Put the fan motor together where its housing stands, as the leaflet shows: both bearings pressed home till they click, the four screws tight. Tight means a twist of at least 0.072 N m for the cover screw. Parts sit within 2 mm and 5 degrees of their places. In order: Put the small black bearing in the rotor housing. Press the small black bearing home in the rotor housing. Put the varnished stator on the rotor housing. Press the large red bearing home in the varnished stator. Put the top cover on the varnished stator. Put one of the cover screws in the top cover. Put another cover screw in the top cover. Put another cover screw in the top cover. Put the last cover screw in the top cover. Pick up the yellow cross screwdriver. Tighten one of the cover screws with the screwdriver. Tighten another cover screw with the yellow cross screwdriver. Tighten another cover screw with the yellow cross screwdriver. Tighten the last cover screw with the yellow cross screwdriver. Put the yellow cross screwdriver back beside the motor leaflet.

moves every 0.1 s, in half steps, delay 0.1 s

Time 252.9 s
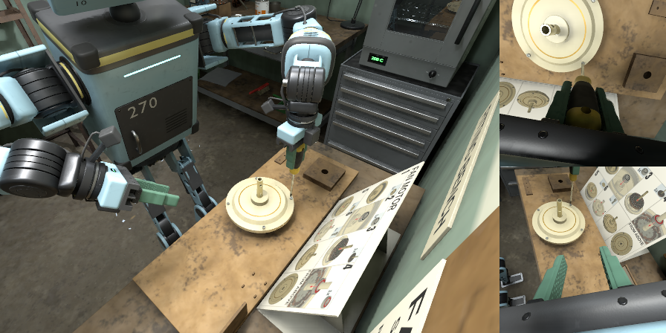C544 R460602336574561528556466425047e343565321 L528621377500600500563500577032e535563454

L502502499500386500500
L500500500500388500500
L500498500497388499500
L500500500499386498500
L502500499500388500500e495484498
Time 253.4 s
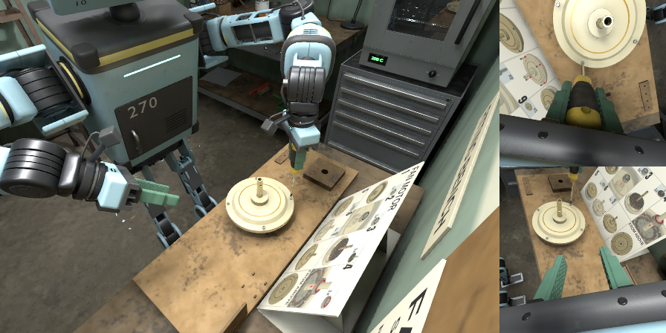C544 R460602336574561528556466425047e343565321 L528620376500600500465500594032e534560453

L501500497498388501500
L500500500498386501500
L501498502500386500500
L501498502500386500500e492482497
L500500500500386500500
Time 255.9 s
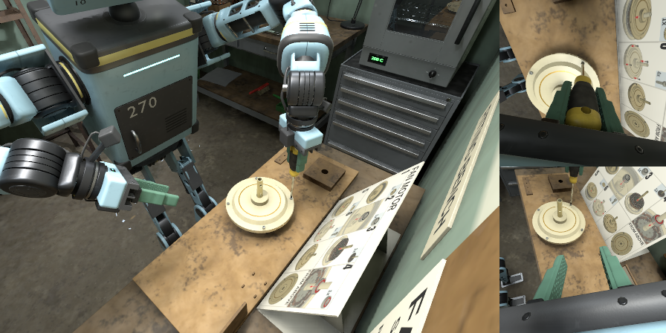C544 R460602336574561528556466425047e343565321 L528623376500600500534499406032e528547451

L503506501500616500500
L503506501500616500500
L502506499500614500500e510520502
L502506499500614500500
L502506499500616500500
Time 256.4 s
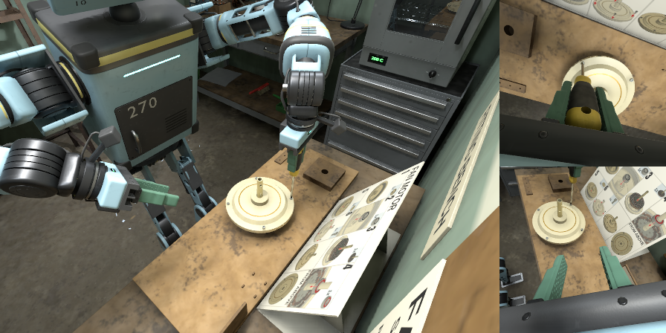C544 R460602336574561528556466425047e343565321 L529623376500600500435500424031e531553452

L502506499500616500500
L502506499500614500500e505514502
L502506499500614500500
L500506500500616500500
L500506500500616500500
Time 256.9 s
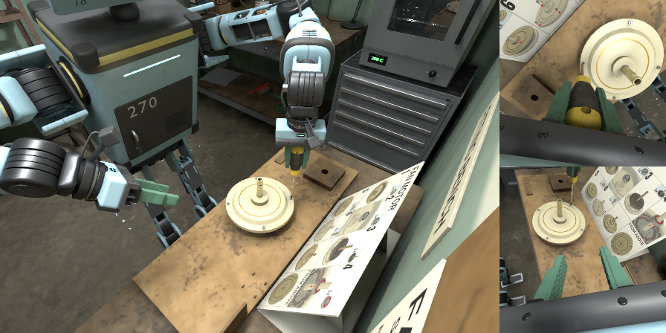C544 R460602336574561528556466425047e343565321 L529623376500600500402500519031e532557452

L500506500500616500500
L500506500500614500500e506512504
L500506500501614502500
L500504500501606502500
L500494500501562502500
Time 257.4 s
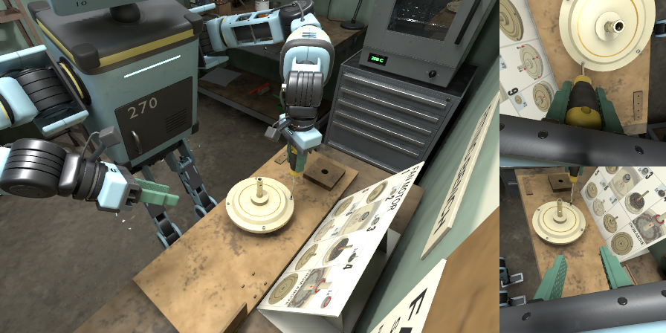C544 R460603336574561528556466425047e343565321 L528623376501600500469500595031e534561453

L500484500501508502500
L500482500498454501500
L500492500498416501500e496484500
L502500499500402500500e492480497
L501500497500400500500
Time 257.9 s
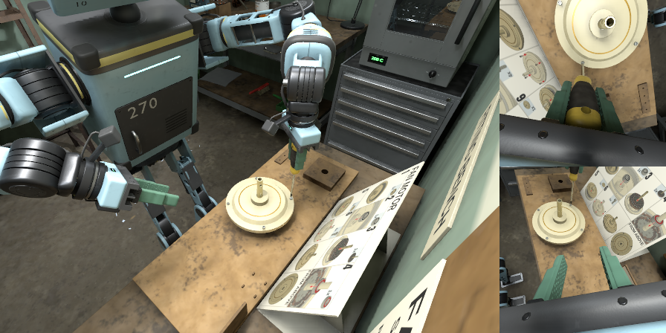C544 R460602336574561528556466425047e343565321 L528621377500600500463500593032e534560453

L500500500500400500500
L500500500500400500500
L500500500499400498500
L502500499499406498500
L501500502500442500500
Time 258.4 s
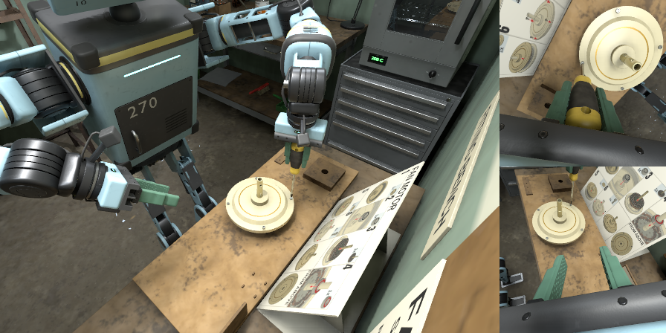C544 R460602336574561528556466425047e343565321 L529621376500600500403500525032e532556453

L500502500500478500500
L500500500
hold
hold
L500500500
L500506500
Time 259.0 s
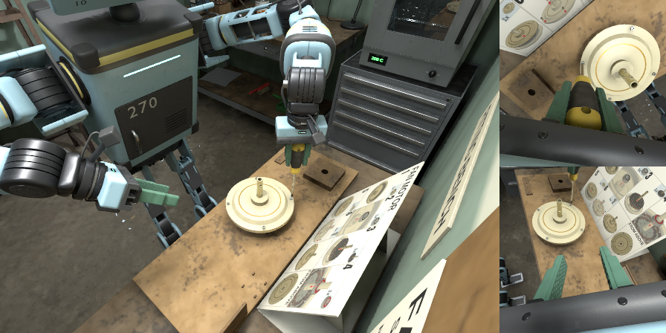C544 R460602336574561528556466425047e343565321 L529621376500600500400500499032e532556453

L498518501
L498520501501526502500e501506497
L500510500501572502500
L500506500500604500500
L500506500500616500500
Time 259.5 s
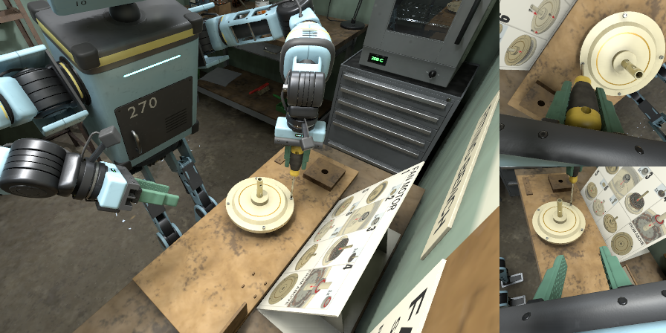C544 R460602336574561528556466425047e343565321 L529623376500600500405500532032e532557452

L500506500500616500500
L500506500500618500500e505514502
L500506500500618500500
L500506500500618500500
L500500500500500500500
